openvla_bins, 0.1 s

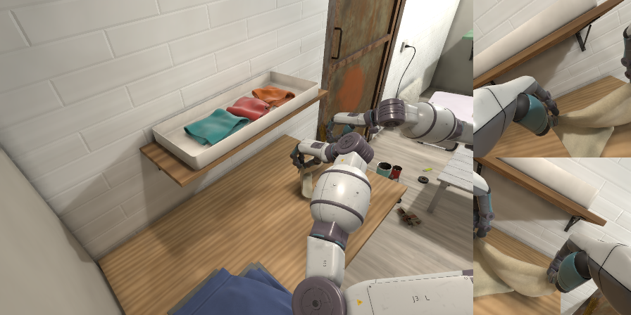R 408 -76 1122, -20 65 73, -68 -63 37, 0, tips 20 55 150, 28 65 154, 6 67 152. L 258 26 1012, -9 57 82, 77 56 -31, 0, tips 24 -51 152, 34 -70 155, 7 -66 152. Base. Camera 844, -11 -78 -61

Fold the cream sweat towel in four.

126 122 124 128 127 129 0 128 128 128 128 128 128 128 128 128 127 122 124 129 127 129 0 128 128 128 128 128 128 128 128 128 128 128 128
